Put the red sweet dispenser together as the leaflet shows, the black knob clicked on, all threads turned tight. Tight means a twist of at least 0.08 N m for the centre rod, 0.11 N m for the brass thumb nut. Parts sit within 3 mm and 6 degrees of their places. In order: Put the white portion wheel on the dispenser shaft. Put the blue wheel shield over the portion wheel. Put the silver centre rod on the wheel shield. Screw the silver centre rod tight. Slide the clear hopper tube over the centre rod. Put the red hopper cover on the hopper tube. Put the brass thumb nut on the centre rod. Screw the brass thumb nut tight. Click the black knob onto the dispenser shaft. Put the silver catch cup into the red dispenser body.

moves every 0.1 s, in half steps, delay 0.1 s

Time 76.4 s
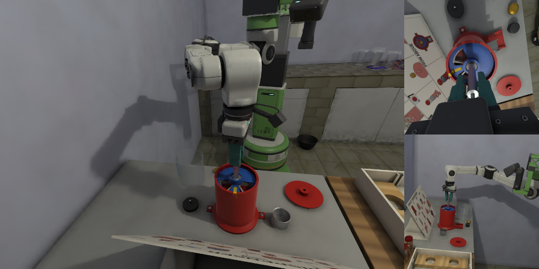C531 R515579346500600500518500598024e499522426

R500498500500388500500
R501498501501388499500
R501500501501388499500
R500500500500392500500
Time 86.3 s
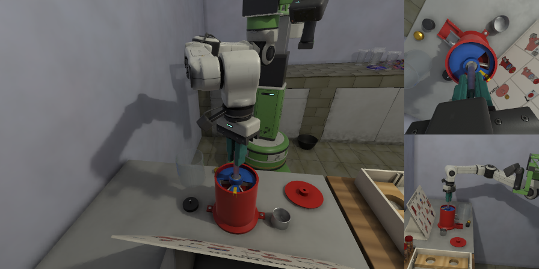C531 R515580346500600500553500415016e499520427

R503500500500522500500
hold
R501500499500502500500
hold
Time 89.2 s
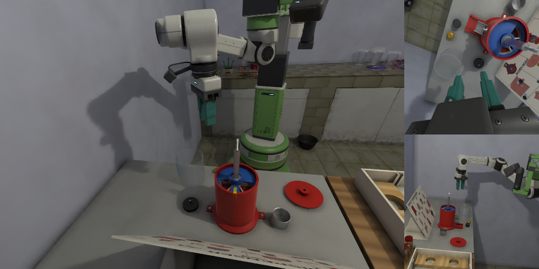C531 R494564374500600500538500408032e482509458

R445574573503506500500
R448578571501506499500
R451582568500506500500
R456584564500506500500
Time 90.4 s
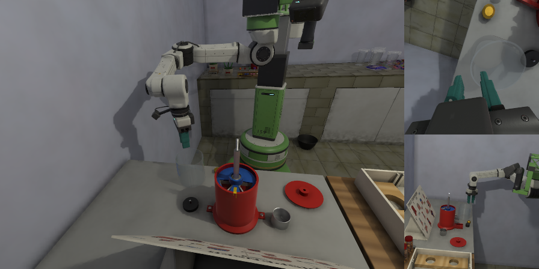C531 R474601402500600500532500405032e473527483

R501518501
R501532501
R501542501
R500548500
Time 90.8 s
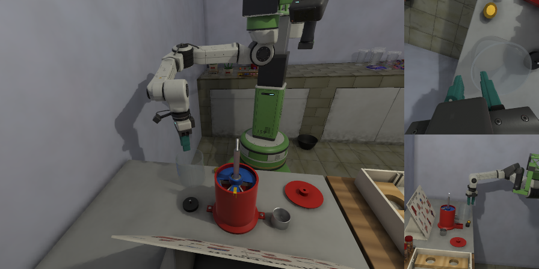C531 R474607402500600500532500405032e473531482

R501544501
R500534500
R500522500
R500510500
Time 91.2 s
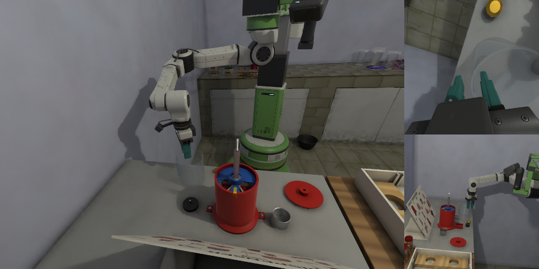C531 R474615402500600500532500405032e473535481

hold
hold
R501500501500500500468
hold
R500500500
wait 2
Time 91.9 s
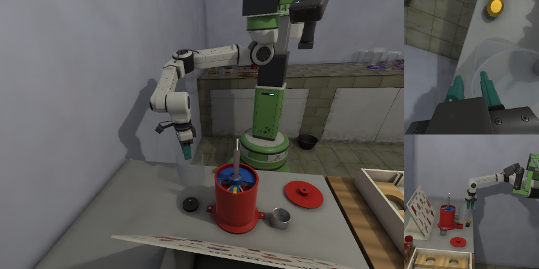C531 R474615402500600500532500405032e473535481

hold
hold
hold
hold
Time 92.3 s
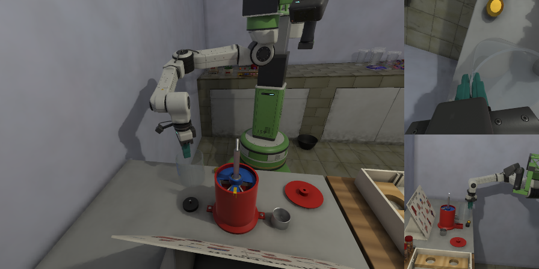C531 R474615402500600500532500405007e473535481

hold
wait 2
R501482499
R501462499
R504434496
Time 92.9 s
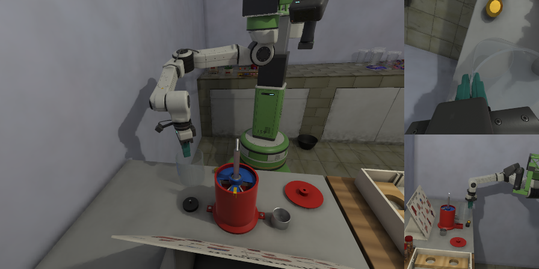C531 R474612402500600500532500405007e473533481

R509410492
R515392483
R518388478
R523386472
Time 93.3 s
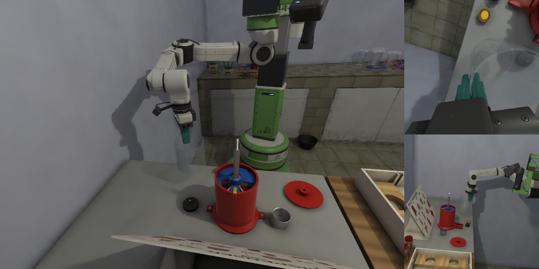C531 R477590398500600500532500405007e474521480

R525388468
R529390464500502500500
R534392460
R538396456
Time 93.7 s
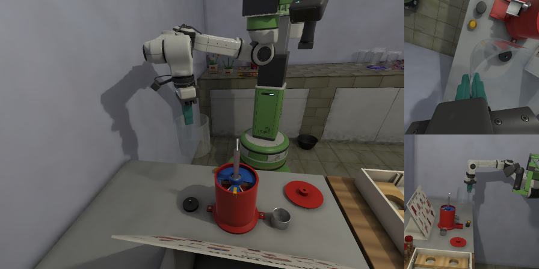C531 R483567391500600500531500405007e478508473

R541400453
R546404446
R549408441
R554416435
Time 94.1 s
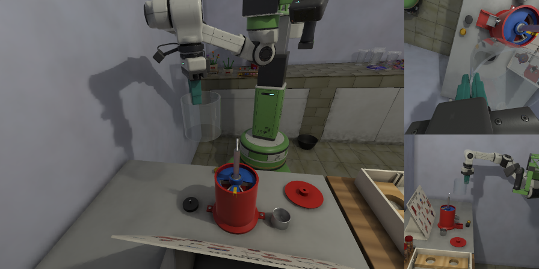C531 R493546380500600500531500405007e485498461

R559430431
R562458428
R560488430
R550530442
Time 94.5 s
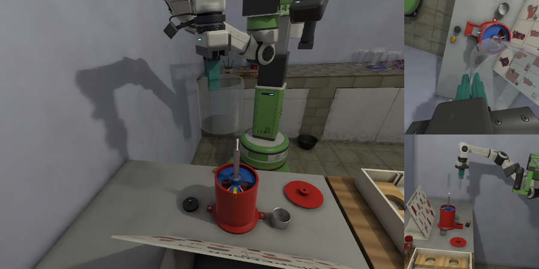C531 R506536365500600501531501405007e495494444

R538568456
R521596475
R510608488
R503606497
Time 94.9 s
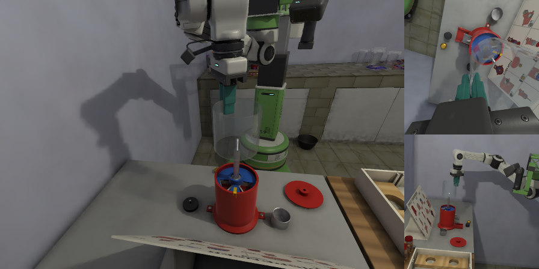C531 R511555358500600500531501405007e495503438

R501594501
R500568503
R499542501
R500518500
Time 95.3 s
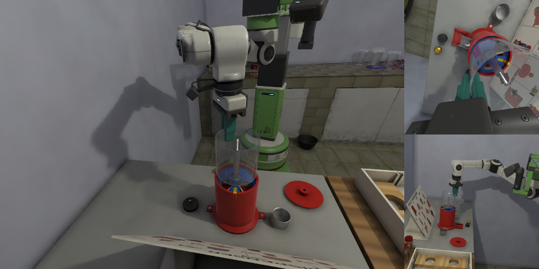C531 R511571358500600500531500405007e492511438

R500504500
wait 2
R500500500
R501504499503500500500
R501508499504500502500
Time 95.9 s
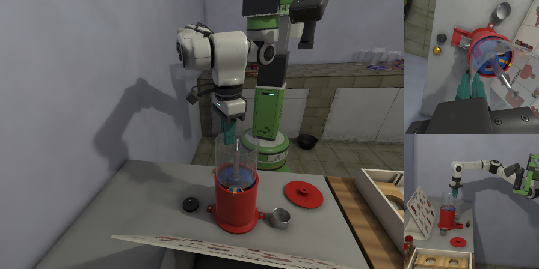C531 R511572358500600501531501405007e492511437

R503510500
R503510500501500501500
R501508499
R501508499
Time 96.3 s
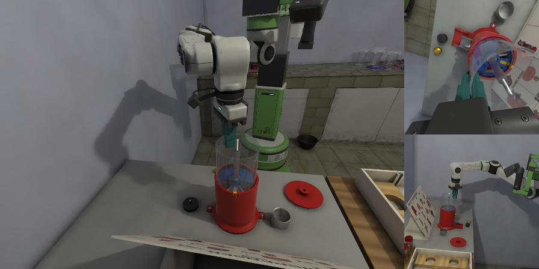C531 R512575358499600503531503405007e493512436

R499508501496500498500
R500508503494500497500
R498508504494500497500
R500508503
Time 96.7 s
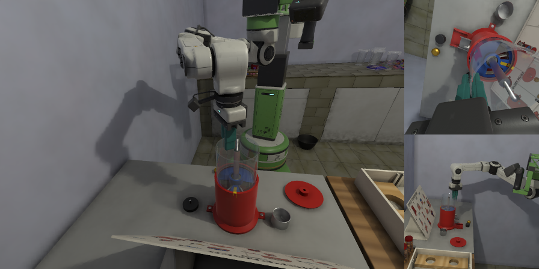C531 R512577358500600500531500405007e491514438

R499508501497500500500
R500508500
hold
hold
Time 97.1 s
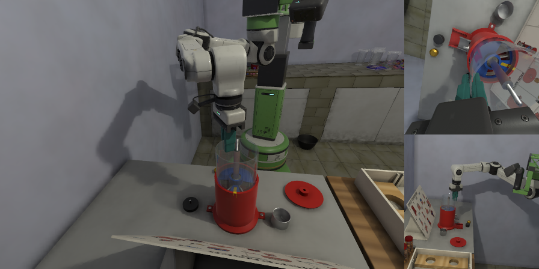C531 R511578358501600499531499405007e491515438

R500500500500500500515
hold
hold
hold
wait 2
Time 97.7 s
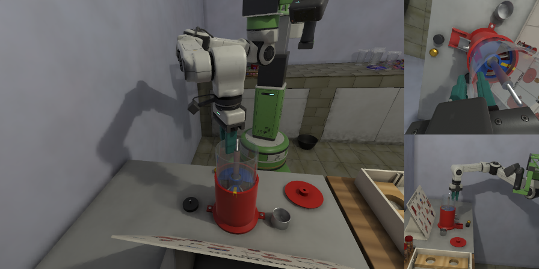C531 R511578358501600499531499405022e491515438

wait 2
R501484501
R501468501
R500450500
R504442499500500500533
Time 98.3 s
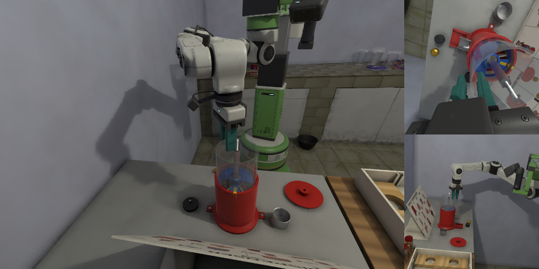C531 R511574358501600499531499405022e491511439

R531440501
R559448499e517476486
R588466500
R605488500501500501500
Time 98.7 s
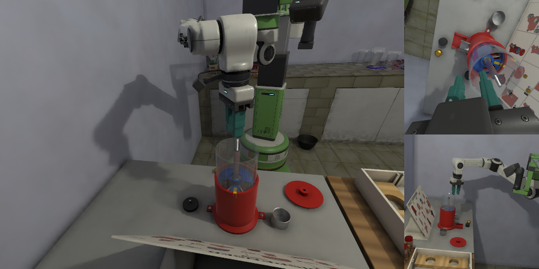C531 R520562358501600499531499405039e495506436

R613514501
R610536501
R600556502
R592568501
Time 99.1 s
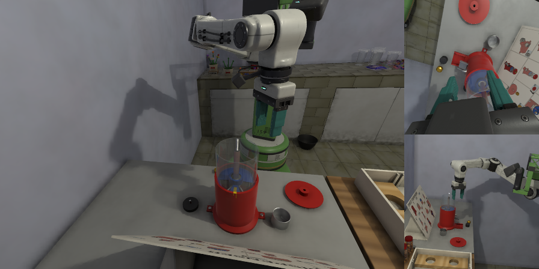C531 R544567358500600500531500405055e501507428

R585578500
R581584501
R575590501
R566594501
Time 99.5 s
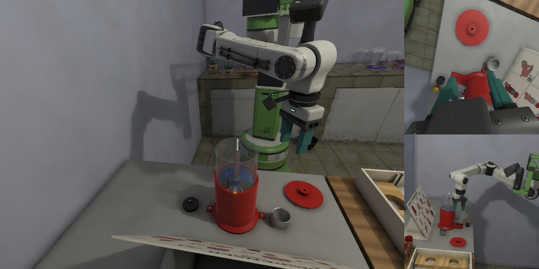C531 R562584359500600500531500405055e509516419

R562596502
R557598502
R550592500500498500500
R540582501
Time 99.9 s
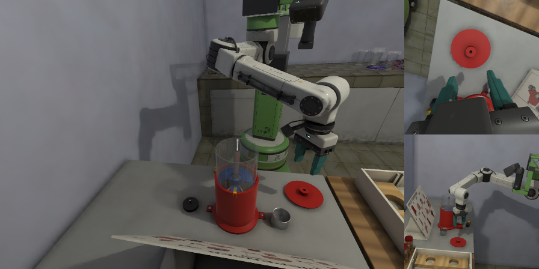C531 R575606359500600500531500405055e516527411

R525560501500500500500
R514540500
R506518500
hold
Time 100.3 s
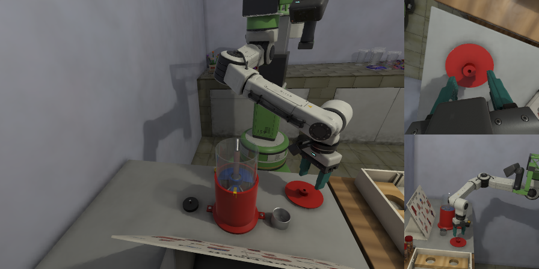C531 R580617359500600500531500405055e520533409

hold
hold
R496506501
R491516503
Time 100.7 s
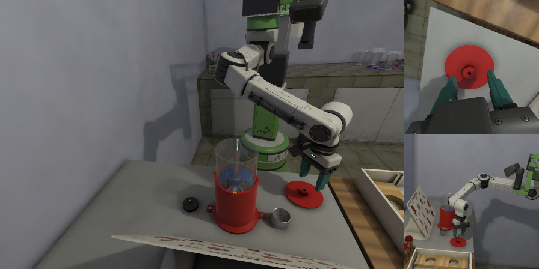C531 R579618359500600500531500405055e520533409

R489530505
R490540504
R494544503
R497542503
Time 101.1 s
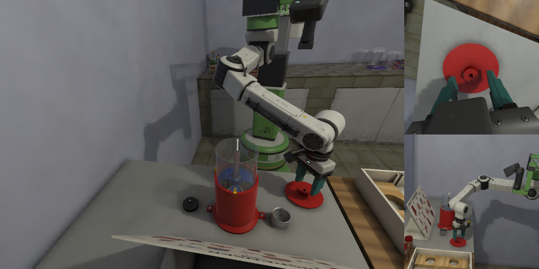C531 R577626360500600500531500405055e519538410

R499532501
R500522500
R500510500
hold
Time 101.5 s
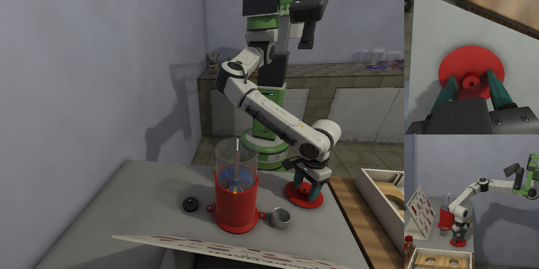C531 R577631360500600500531500405055e520541409

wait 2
R501498501500500500460
R501498501500500500460
R500498500500500500460
R500500500500500500460
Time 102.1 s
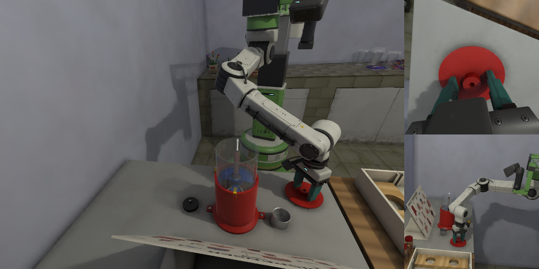C531 R577631360500600500531500405044e520541409

R500500500500500500460
R500500500500500500465
hold
hold
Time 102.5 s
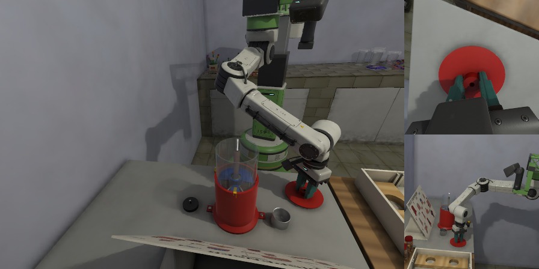C531 R577631360500600500531500405028e520541409

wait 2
R500482500
R500462500
R497434500
R494412500
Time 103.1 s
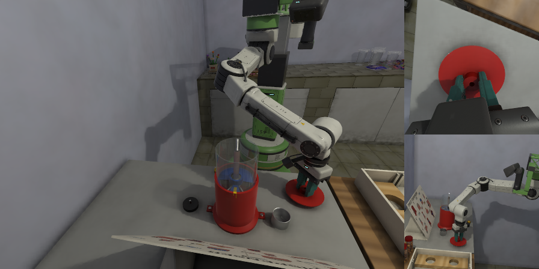C531 R577626360500600500531500405027e518537410

R489392497
R485386495
R476384495
R469384493
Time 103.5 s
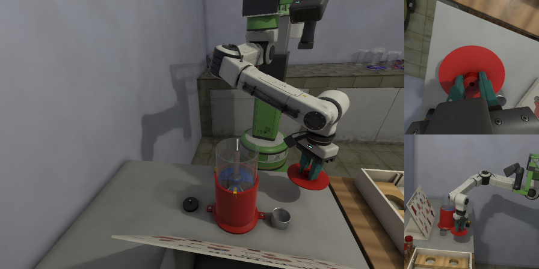C531 R574603359500600500531500405027e514523413

R462388492
R455392490
R445396488
R438400487
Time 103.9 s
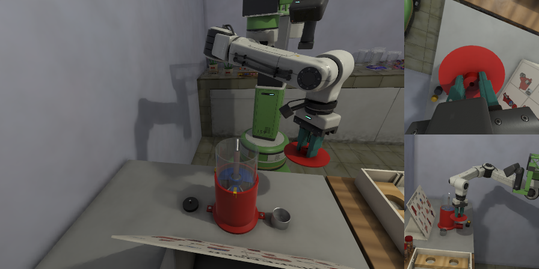C531 R565579357500600500532500405027e510510419

R431406485
R421414483
R410426480
R403438479
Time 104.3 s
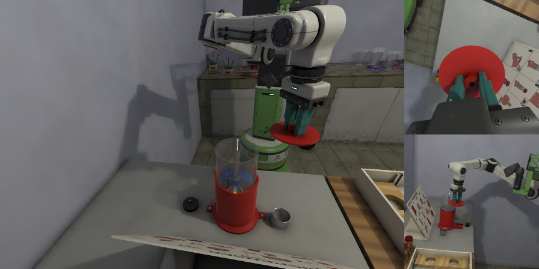C531 R549560354500600500532500405027e507503425

R396456477
R393474477
R397494478
R411512482
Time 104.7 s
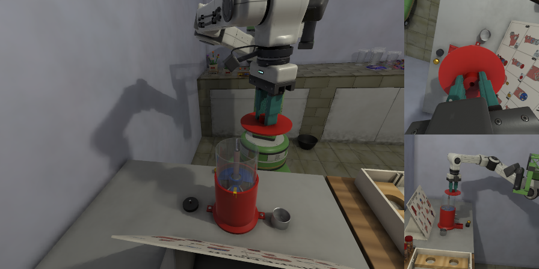C531 R527552348500600500532500405027e504503427

R441522487
R468522492
R486512497
hold
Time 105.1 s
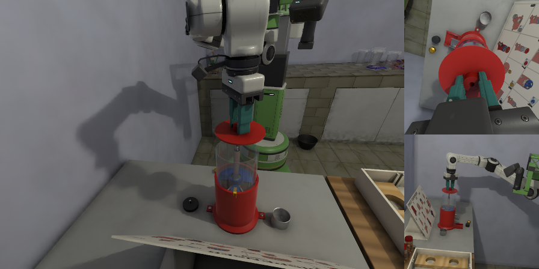C531 R516556346500600500532500405027e503506427

hold
hold
R501500501
R501504501
R500508500
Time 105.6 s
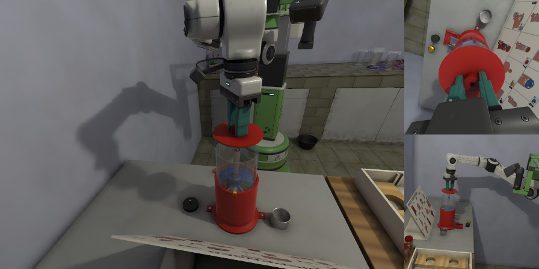C531 R515557346500600500532500405027e503506427

R500510500
R500510500
R500510500
R501508501
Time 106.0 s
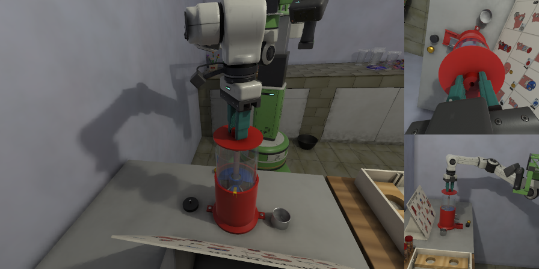C531 R515559346500600500532500405027e503507427

R501508501
R500510500
R500510500
R500510500499500499500
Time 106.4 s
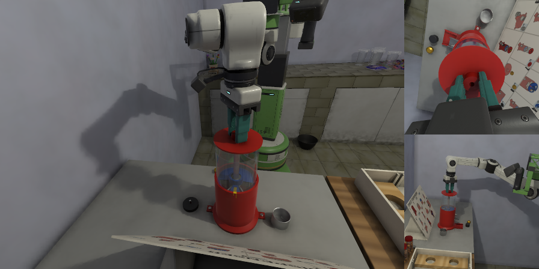C531 R515562346500600500532500405027e502508427

R500508500
R500508500499500499500
R501508501496500498500
R501510501
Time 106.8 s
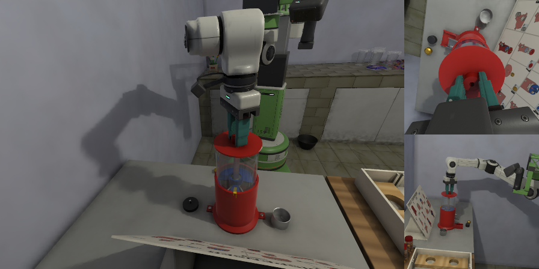C531 R516564346501600499532499405027e501510428

R500508500
R500508500
R500508500
R501510501501500501500
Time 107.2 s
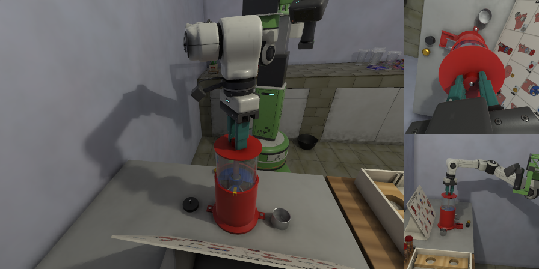C531 R515566346501600498532498405027e500511428

R501508501504500502500
R500506500504500502500
hold
hold
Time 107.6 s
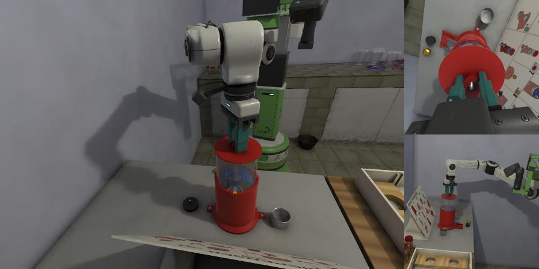C531 R516568345500600500532500405027e501511427

hold
hold
hold
R500500503
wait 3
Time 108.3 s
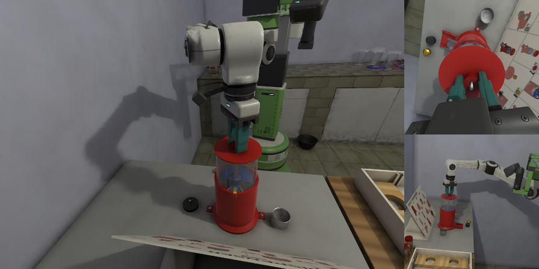C531 R516568346500600500531500405027e501511427

R500502500500500500519
hold
hold
hold
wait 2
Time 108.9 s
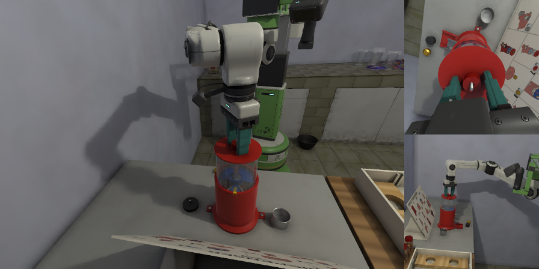C531 R516568346500600500531500405046e501512427

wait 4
R500498500
hold
hold
hold
R500482500
R500464503500498500510
R498450516500494500500
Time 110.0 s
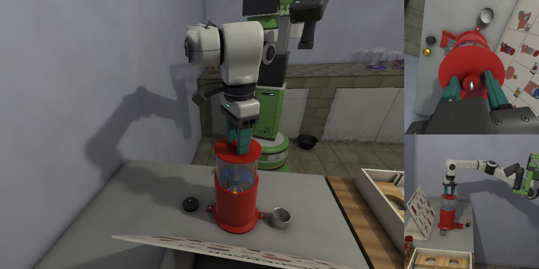C531 R515566346500600500532500405046e501510427

R493444534500486500500
R487448567500470500500
R480458596500452500500e444476586
R477480612501434499500
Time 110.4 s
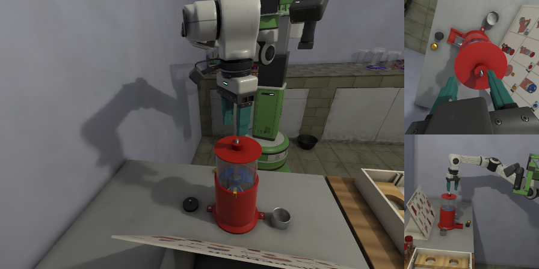C531 R513555356500600500547500412056e494503439

R477502615501420499500
R478530605501414499500
R482554591501412499500
R485576572501412499500
